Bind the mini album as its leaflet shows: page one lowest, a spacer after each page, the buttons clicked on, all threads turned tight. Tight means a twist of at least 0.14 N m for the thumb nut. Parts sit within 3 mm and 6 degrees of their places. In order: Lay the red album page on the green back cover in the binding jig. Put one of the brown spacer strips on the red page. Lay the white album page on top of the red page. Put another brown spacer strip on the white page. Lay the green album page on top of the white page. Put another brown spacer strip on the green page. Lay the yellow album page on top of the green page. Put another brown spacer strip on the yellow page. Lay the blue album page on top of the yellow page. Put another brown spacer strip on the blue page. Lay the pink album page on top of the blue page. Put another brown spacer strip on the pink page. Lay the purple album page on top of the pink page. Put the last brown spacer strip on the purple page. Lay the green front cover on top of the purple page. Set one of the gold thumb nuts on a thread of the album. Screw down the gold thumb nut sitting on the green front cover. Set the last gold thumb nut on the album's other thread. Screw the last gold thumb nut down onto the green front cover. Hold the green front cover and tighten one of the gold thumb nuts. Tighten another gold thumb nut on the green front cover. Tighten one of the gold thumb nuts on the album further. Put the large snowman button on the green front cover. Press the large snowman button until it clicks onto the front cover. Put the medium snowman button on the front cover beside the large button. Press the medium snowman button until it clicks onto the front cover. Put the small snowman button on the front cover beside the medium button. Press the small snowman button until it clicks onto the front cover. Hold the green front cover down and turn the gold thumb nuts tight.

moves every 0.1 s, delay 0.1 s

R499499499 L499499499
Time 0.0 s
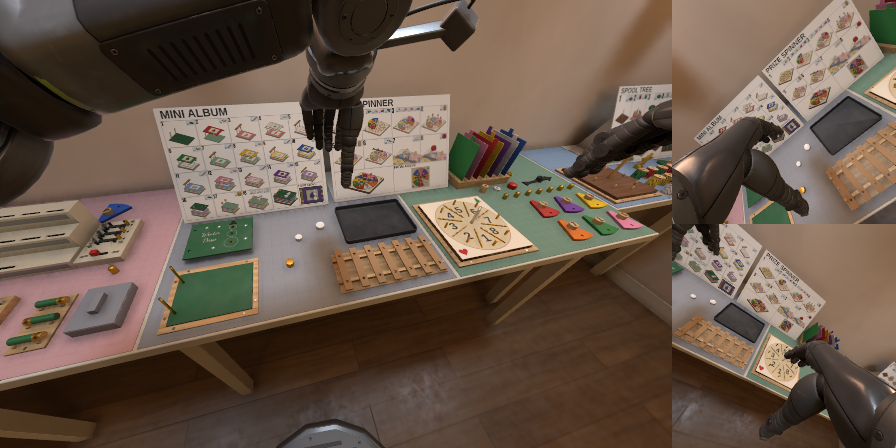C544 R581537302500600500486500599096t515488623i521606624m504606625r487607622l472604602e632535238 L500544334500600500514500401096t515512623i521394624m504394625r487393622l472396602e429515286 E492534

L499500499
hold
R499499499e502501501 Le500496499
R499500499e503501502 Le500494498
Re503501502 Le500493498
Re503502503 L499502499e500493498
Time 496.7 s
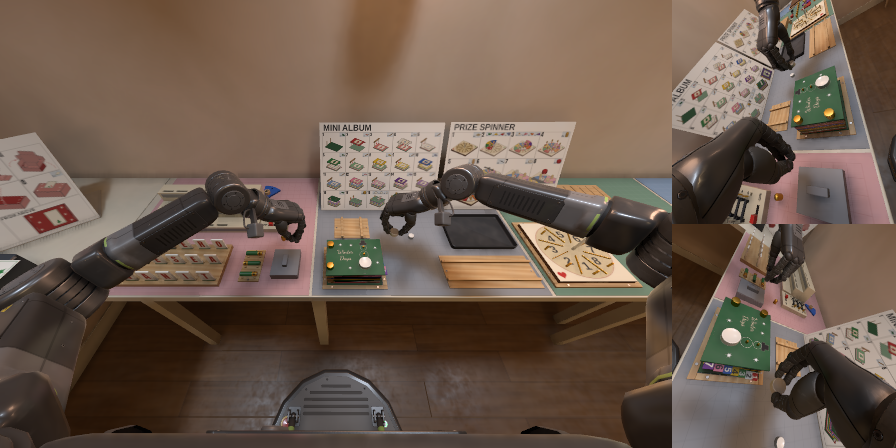C548 R537623352500600501408500539017t515528625i524561626m506559625r490542556l478542551e613560289 L469622346500600500413500450000t515458624i524449625m506450625r490459560l478459555e387585286 E500547

R454498471499485500500
R458500474500486500500
R474506483500491501500e488503510
R491511494
R500508499
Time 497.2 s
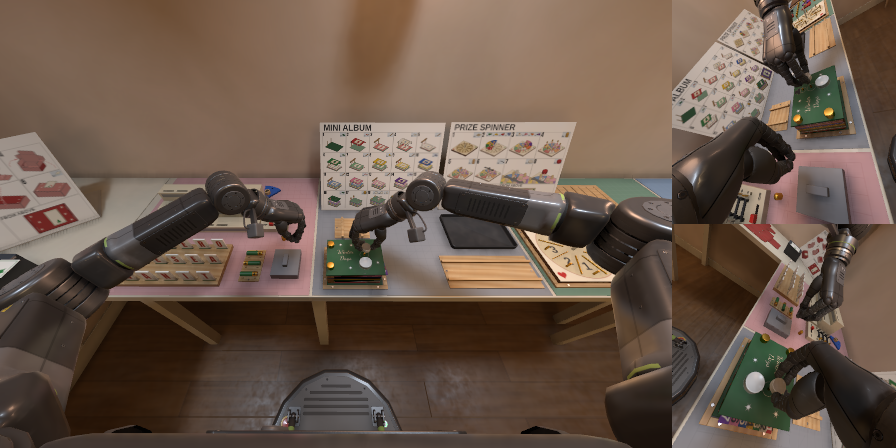C548 R518626340500600500402500517017t515528625i524561626m506559625r490542556l478542551e605562297 L469622345500600500413500450000t515458624i524449625m506450625r490459560l478459555e388585286 E500547

R502503499500500500500
hold
hold
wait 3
R501499500
hold
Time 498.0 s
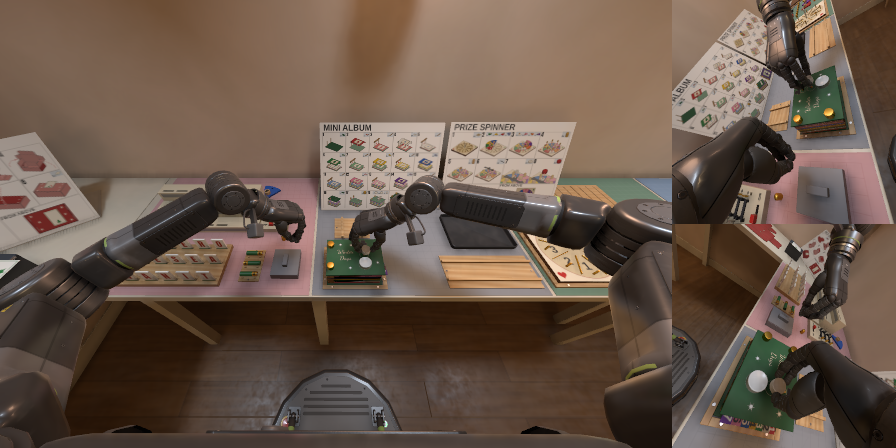C548 R518627340500600500402500517017t515528625i524561626m506559625r490542556l478542551e605562296 L469622345500600500413500450000t515458624i524449625m506450625r490459560l478459555e387585286 E500547

hold
hold
R499503499i498492497r500501499
R497507499
R498507499
R499505499
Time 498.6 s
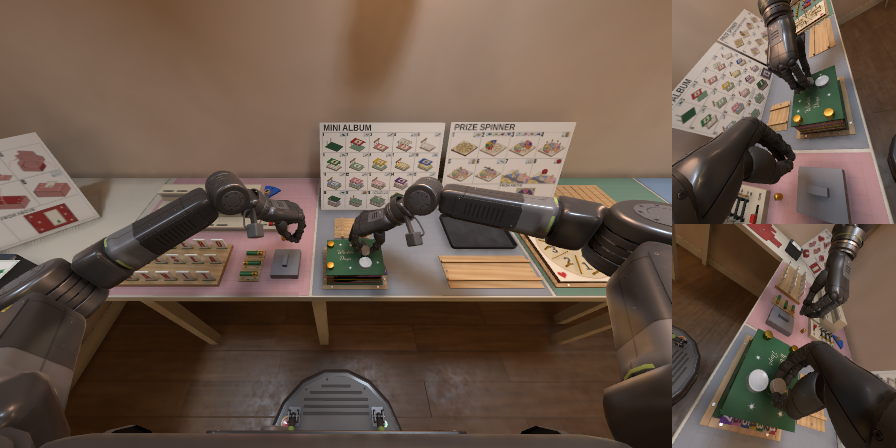C548 R517628340500600500402500517017t515528625i523561625m506559625r490543556l478542551e604563297 L469622345500600500413500450000t515458624i524449625m506450625r490459560l478459555e387585286 E500547

R500504499
R500504499
hold
hold
hold
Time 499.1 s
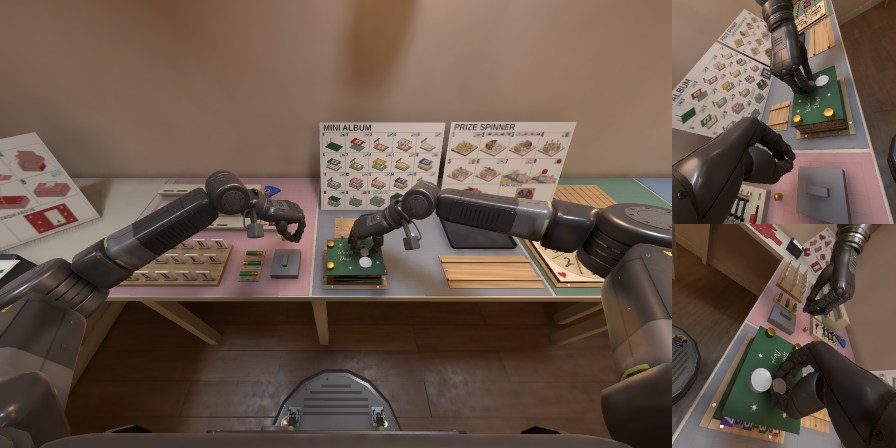C548 R517631340500600500402500517017t515528625i523561625m506559625r490543556l478542551e604565297 L469622345500600500413500450000t515458624i524449625m506450625r490459560l478459555e387585286 E500547

Rt500507499i500496499m500496499
Rt499500500i500499500m500499500
Rt500499500i500501500m500501500
Rt500499500i499502500m500502500
Rt500499500i500503500m500503500
Rt500498500i500503500m500503500
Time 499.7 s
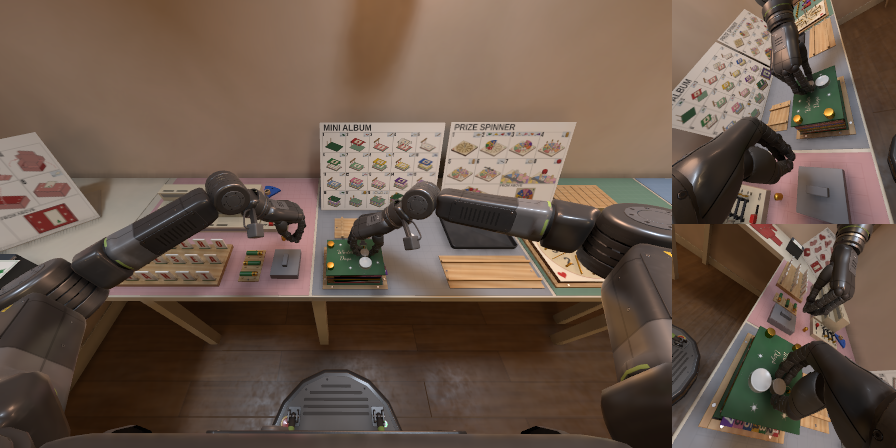C548 R517631340500600500402500517022t515525625i523563625m506561626r490543556l478542551e604565297 L469622345500600500413500450000t515458624i524449625m506450625r490459560l478459555e387585286 E500547

Rt500494500i500507500m500510500r500500503l500499503
Rt501497500r500499504
Ri500505500r500498507l501498506
Rt500501500
Rr500500504l500500503
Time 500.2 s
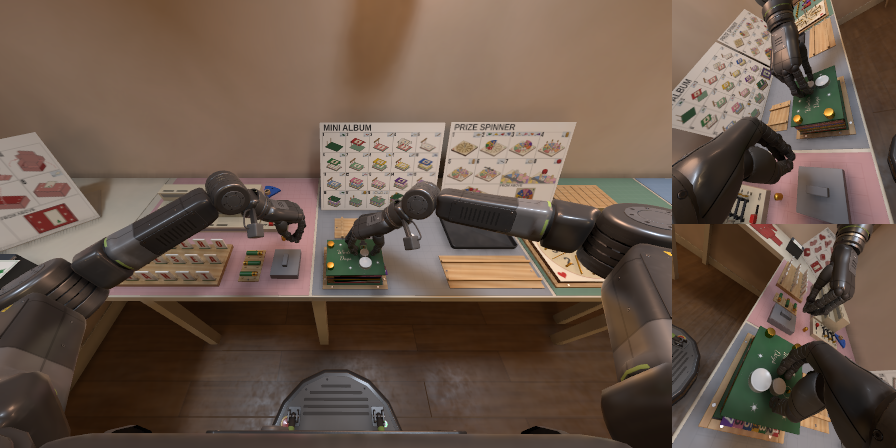C548 R517631340500600500402500517034t515521625i523570625m506571626r490541560l478540554e604565297 L469622345500600500413500450000t515458624i524449625m506450625r490459560l478459555e387585286 E500547

Rr500500502l500500502
Rr500500502
hold
R500496499r500500502l501500501
R500493499r500499501
R500491499
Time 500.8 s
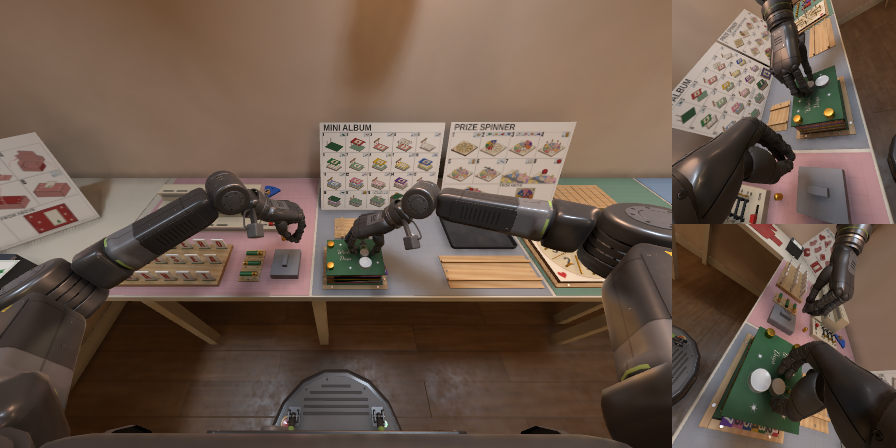C548 R517630340500600500402500517034t515522625i523571625m506571626r490541566l479539559e604564297 L469622345500600500413500450000t515458624i524449625m506450625r490459560l478459555e387585286 E500547

R500491499
R495493500
R484496501
R482499501
R490501501
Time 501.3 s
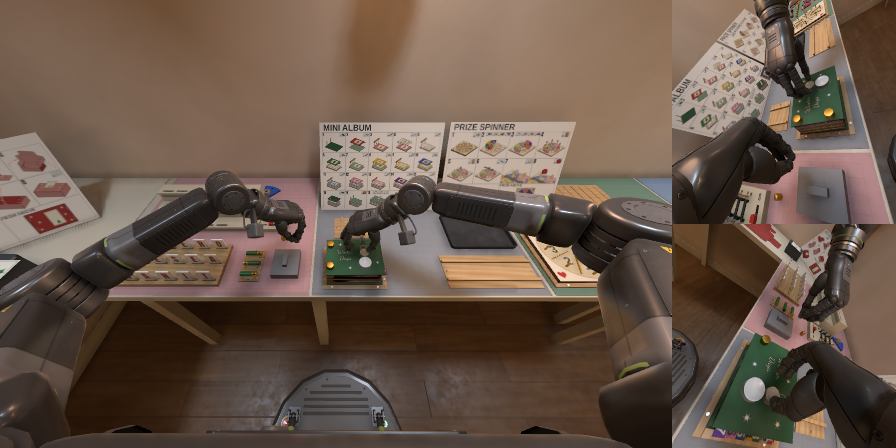C548 R513627341500600500401500517034t515522625i523571625m506571626r490540566l479539559e602563298 L469622345500600500413500450000t515458624i524449625m506450625r490459560l478459555e387585286 E500547

R498503500
R501504498
R501505498
R501506499t500501499
R500505499
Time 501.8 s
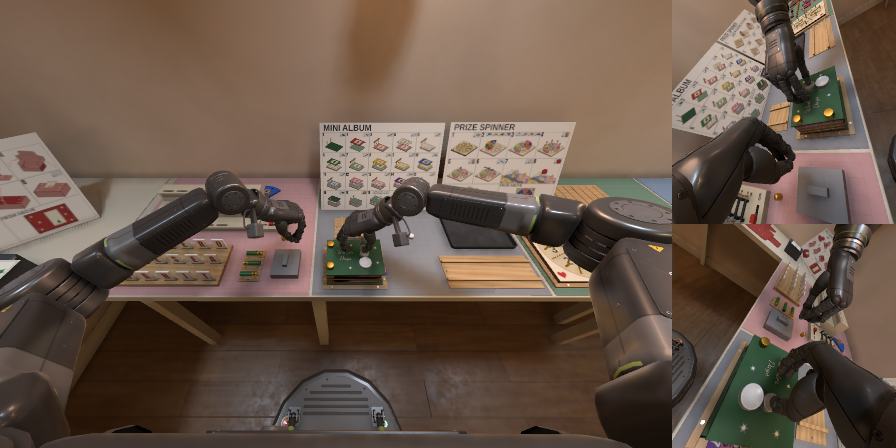C548 R511629341500600500402500517034t515522625i523571625m506571626r490540566l479539559e600564300 L469622346500600500413500450000t515458624i524449625m506450625r490459560l478459555e387585286 E500547

hold
R501504498
R501500498t501502500e501497500
R501497498
R500495499
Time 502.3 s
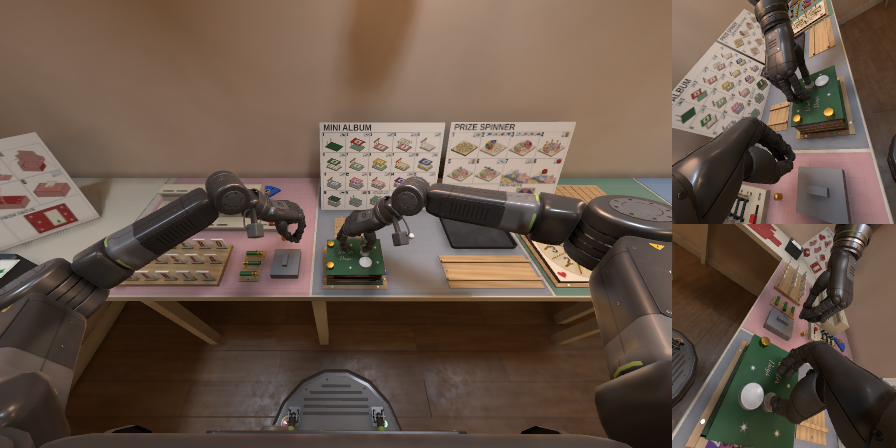C548 R512629341501600500402501517033t515523624i523571625m506571626r490540566l479539559e600563300 L469622346500600500413500450000t515458624i524449625m506450625r490459560l478459555e387585286 E500547

R506494498t500500501
R517496497
R519501497t500499500
R510506497
R502508499
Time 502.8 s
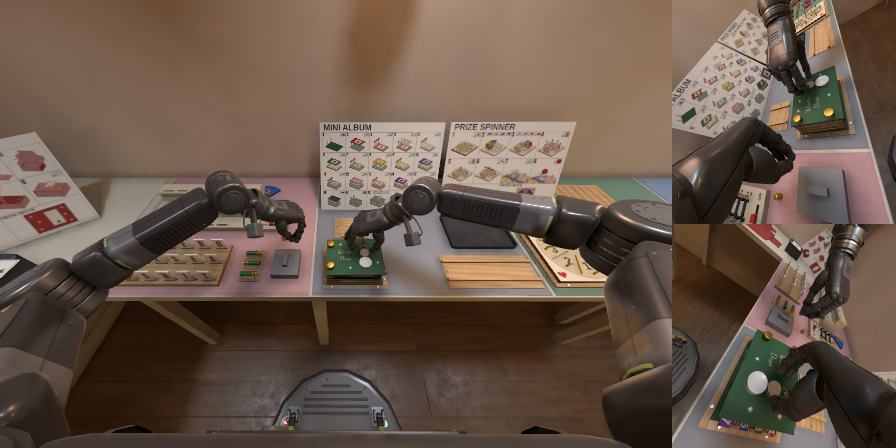C548 R517628340500600500402500517033t515523624i523571625m506571626r490540566l479539559e604563297 L469622345500600500413500450000t515458624i524449625m506450625r490459560l478459555e387585286 E500547

R500507500
R499505499
hold
hold
hold
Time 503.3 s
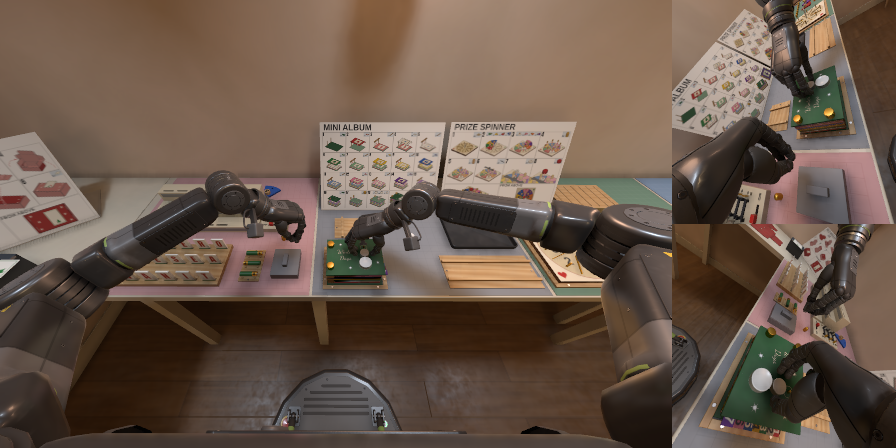C548 R517631340500600500402500517033t515523624i523571625m506571626r490540566l479539559e604565297 L469622345500600500413500450000t515458624i524449625m506450625r490459560l478459555e387585286 E500547

Rt500504500i500495500m500494499
hold
Rt500504500i500495500m500494500
Rt500503500i500495500m500495500
Rt500499500i500495500m500496500
Ri500495500m500495500
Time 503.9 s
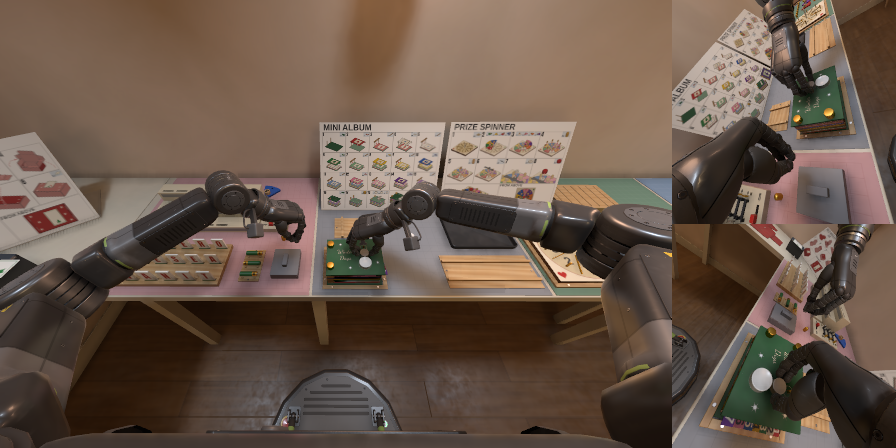C548 R517631340500600500402500517022t515526624i523563626m506563625r490540566l479539559e604565297 L469622345500600500413500450000t515458624i524449625m506450625r490459560l478459555e387585286 E500547

Ri500494500m500495500
Ri500499500m500495500
Rt500502500i500498499m500499499
Rt500503500r500501499l500500499
Rr500501498
hold
Rl500500499
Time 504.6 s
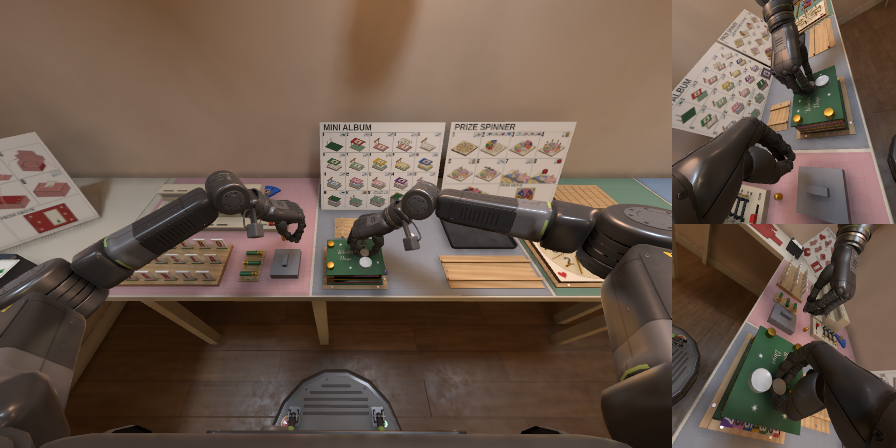C548 R517631340500600500402500517020t515526624i524561626m506560625r490541564l478539558e604565297 L469622345500600500413500450000t515458624i524449625m506450625r490459560l478459555e387585286 E500547

Rr500500499
hold
R501498499
R501496499
R500495499
R500494499
R500493499
R500492499t500502500i500497500m500498500
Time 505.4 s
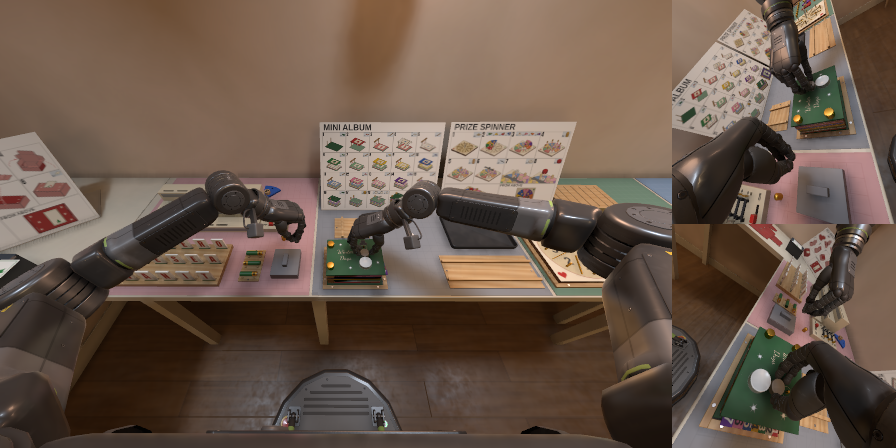C548 R517630340500600500402500517019t515526624i524561625m506560625r490541564l478539558e604564297 L469622345500600500413500450000t515458624i524449625m506450625r490459560l478459555e387585286 E500547

R500491500i500498500
R500488500t500502500
R500486499t500505500i500496500m500497500r500500503l500500502
R500489498t500506500i500495500m500496500
R500495499t500505500i500495500m500496500
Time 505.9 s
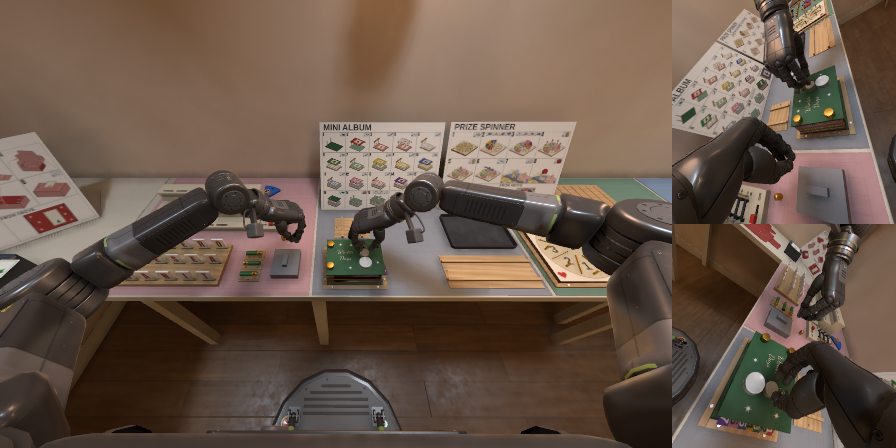C548 R517624340500600500402500517011t515531624i524557625m506557625r490540565l478539559e605562297 L469622345500600500413500450000t515458624i524449625m506450625r490459560l478459555e387585286 E500547

Rt500505500i500495500m500496500
Rt500505500m500496500
R500499499t500505500
R509499505500503500500t500496500i500512501m500509500
R526500515500509500500t499489500i501516500m500516500
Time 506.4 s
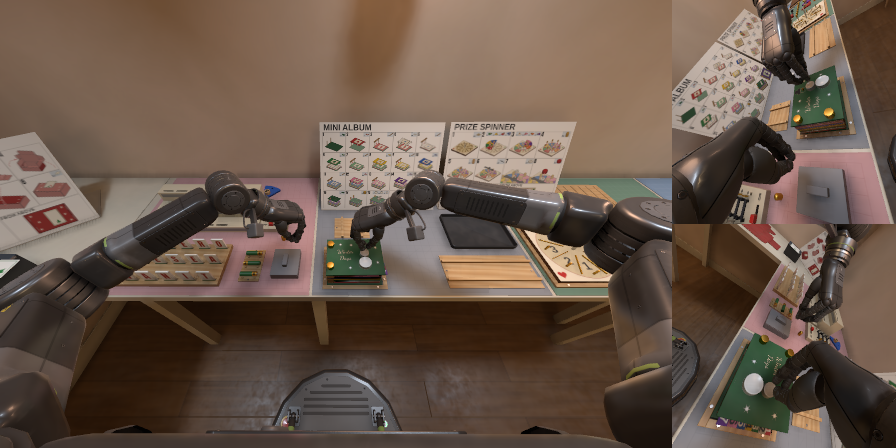C548 R517624340500600500402500517000t516538624i524551626m506551625r490541566l478539560e605562297 L469622345500600500413500450000t515458624i524449625m506450625r490459560l478459555e387585286 E500547

R538500522500513500500t499487500i500517501m500516501
R541500524501513500500i499509499m500510500
R541501524501513500500
R540501524500514500500e510497490
R539500525500514500500i500501500e508496492
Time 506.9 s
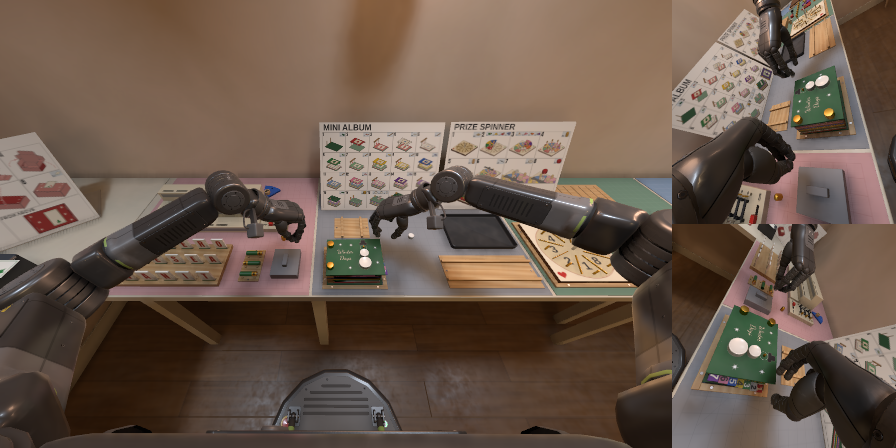C548 R535624352500600500407500538029t515525624i524568626m506569625r490541566l478539560e612562290 L469622345500600500413500450000t515458624i524449625m506450625r490459560l478459555e387585286 E500547

R540499525500514500500e506498494
R539501523500513500500e505499495
R540500524501514500500e504499496
R531500519501511499500e502502497
R514499508e500501500
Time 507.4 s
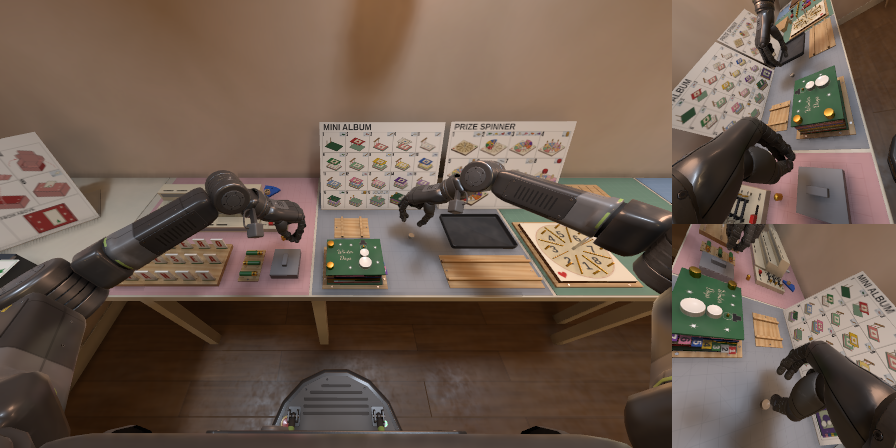C548 R557625366499600500421500561030t515525624i523569625m506569625r490541566l478539560e615561287 L469622345500600500413500450000t515458624i524449625m506450625r490459560l478459555e387585286 E500547

hold
hold
R499498499500500500500
hold
hold
